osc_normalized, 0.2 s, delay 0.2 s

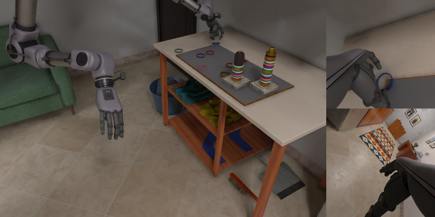R 299 -287 765, -8 -23 -97, 89 -46 3, 96, tips 15 -12 123, 26 105 124, 5 106 125, -16 106 122, -40 102 103. L 242 753 697, 14 -24 -96, -13 -97 23, 32, tips 15 -14 110, 24 -78 111, 5 -44 74, -11 -40 66, -27 -38 59. Base. Camera 855 -779 1363, -45 66 -59, 84 54 -4

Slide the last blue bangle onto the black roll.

[0.000, 0.000, 0.000, 0.000, 0.000, 0.000, -1.00, 0.000, 0.000, 0.000, 0.000, 0.000, 0.000, 0.000, 0.000, 0.000, 0.000, 0.000, 0.000, 0.000, 0.000, 0.000, 0.000, 0.000, 0.000, 0.000, 0.000, 0.000, 0.32, 0.000, 0.000, 0.000, 0.000, 0.000, 0.000, 0.000, 0.000, 0.000, 0.000, 0.000, 0.000, 0.000, 0.000, 0.000, 0.000, 0.000, 0.000]
